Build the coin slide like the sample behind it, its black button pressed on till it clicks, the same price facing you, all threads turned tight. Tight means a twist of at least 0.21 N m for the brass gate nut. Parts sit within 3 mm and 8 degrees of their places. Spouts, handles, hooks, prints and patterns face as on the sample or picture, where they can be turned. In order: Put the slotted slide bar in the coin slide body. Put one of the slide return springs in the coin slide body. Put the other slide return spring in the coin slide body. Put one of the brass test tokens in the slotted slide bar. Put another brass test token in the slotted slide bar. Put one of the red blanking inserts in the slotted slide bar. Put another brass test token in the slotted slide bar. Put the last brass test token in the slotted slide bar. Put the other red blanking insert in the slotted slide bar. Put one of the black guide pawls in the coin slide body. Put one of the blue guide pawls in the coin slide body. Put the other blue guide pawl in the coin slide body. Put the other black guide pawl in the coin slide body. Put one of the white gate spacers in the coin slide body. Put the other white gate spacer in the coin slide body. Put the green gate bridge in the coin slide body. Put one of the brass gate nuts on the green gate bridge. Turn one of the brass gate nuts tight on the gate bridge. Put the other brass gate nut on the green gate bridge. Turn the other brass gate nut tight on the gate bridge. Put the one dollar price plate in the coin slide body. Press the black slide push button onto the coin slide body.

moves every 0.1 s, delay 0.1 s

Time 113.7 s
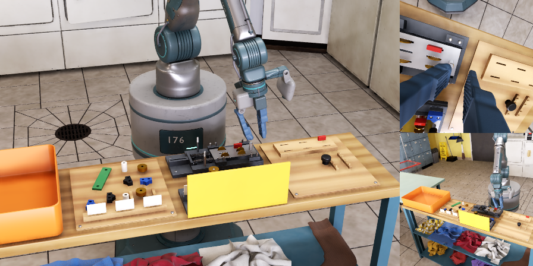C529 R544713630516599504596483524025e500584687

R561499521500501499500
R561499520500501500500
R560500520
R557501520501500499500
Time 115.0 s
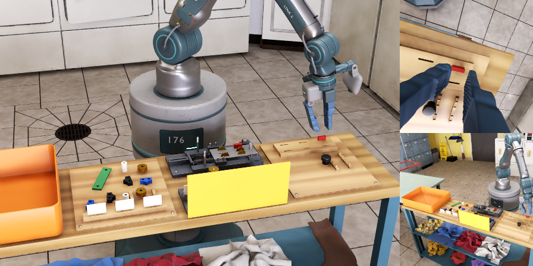C529 R592717647515599505596484523025e525592689

hold
R498498501
hold
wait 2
R501508501500500500505
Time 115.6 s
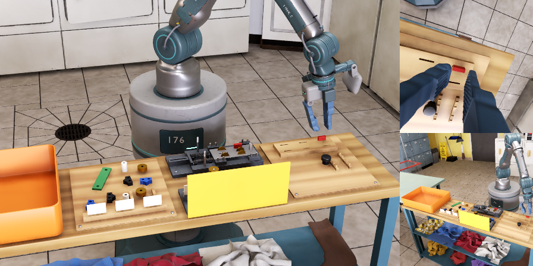C529 R592717647516599504596484523025e525592689

R503516502
R503519502
R501515501
R499511501
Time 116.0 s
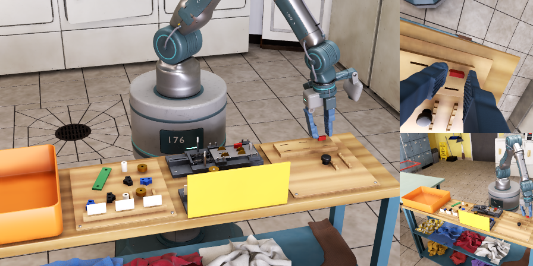C529 R593724648515599505596484523030e528595687

R498507501
R498504501
hold
hold
